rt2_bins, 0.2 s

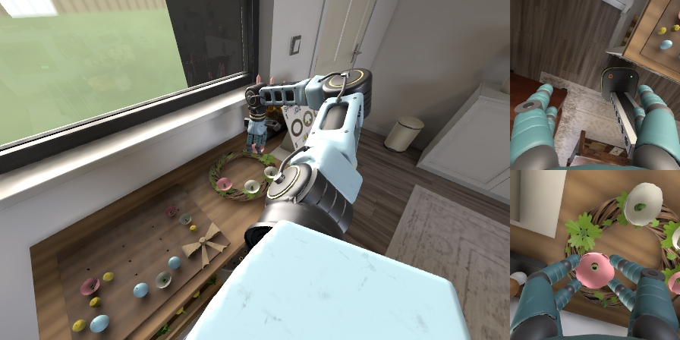R 310 -634 116, 0 1 -100, -5 100 1, 37, tips 19 -27 130, 19 26 131, -19 26 131, -19 -27 130. L 345 305 283, 0 0 -100, 0 -100 0, 112, tips 19 66 131, 19 -66 131, -19 -66 131, -19 66 131. Base. Head -67 45. Camera 83 -76 582, 27 -65 -71, -92 -39 0

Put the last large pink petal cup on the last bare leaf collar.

0 124 120 128 128 127 128 205 128 128 128 128 128 128 128 128 128 128 128 128 128 128 128 128 128 128 0 128 128 128 128 128 128 128 128 128 128 128 128 128 128 128 128 128
